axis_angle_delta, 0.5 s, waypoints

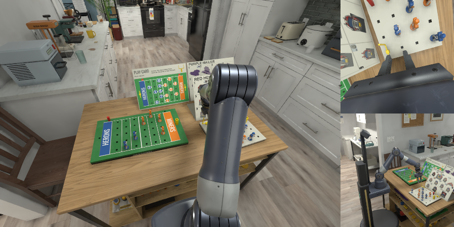R 526 -249 129, 3 -30 -95, -100 -5 -1, 34. Base. Head -14 44. Camera 21 132 726, 70 -18 -69, -25 -97 0

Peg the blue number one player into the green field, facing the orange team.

position: -1.2 -8.1 -0.6; rotation: -0.92 -0.04 0.39 2.4
